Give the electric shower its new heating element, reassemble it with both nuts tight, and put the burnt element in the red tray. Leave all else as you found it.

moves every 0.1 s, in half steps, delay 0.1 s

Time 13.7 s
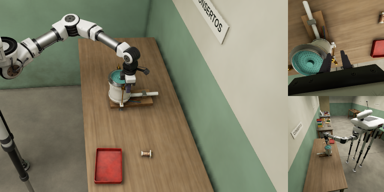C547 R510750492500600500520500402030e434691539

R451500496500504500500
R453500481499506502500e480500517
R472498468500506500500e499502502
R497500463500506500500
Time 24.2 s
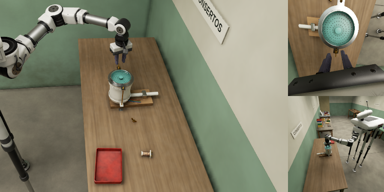C547 R497739533501600500413501450031e410691556

R499522502
R502506501
R500500500
hold
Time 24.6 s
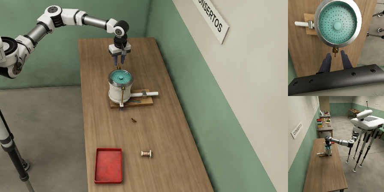C547 R496744535501600500413501450031e409693557

hold
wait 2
R502514501
R504530501500500503500
R503536500
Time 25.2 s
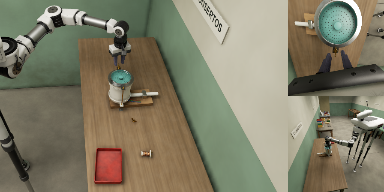C547 R496746535500600500413500450031e409694557

R501530498500500500500
R500516500
hold
hold
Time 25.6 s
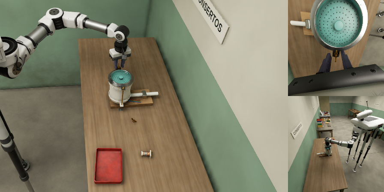C547 R497751535500600500413500450031e409696558

R500500500500500500469
hold
hold
hold
hold
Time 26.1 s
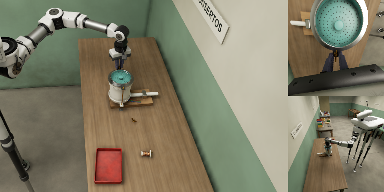C547 R497751535500600500413500450014e409696558

hold
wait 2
R500500500500466500500
R500500500500430500500e500500500
R500500500501416498500
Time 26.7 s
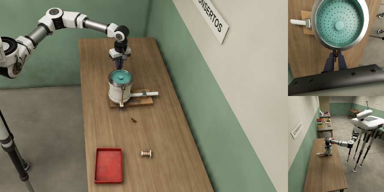C547 R497751535500600500418500442013e409696558

R500500500501416498500
R500500500501414498500
R500500500500414500500
R500500500500416500500
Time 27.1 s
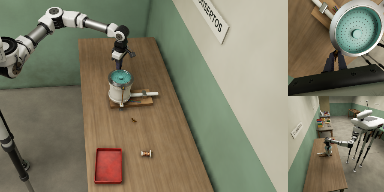C547 R497751535500600500468500405013e409695557

R500500500501422498514
R500500500501450498500
R500500500500480500500
hold
